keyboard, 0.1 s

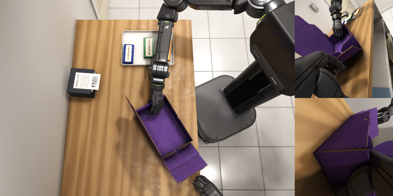R 15 1038 236, -50 82 -27, 45 -2 -89, 24, tips 13 21 105, 18 57 105, 3 58 105, -11 58 102, -23 60 92. L 233 971 -101, -9 99 12, 60 15 -78, 68, tips 13 1 105, 17 -79 105, 3 -80 105, -10 -80 102, -23 -80 90. Base. Camera 1056, 0 96 26, 100 0 0

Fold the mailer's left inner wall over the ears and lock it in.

R> x1 thumb 1 1 -1
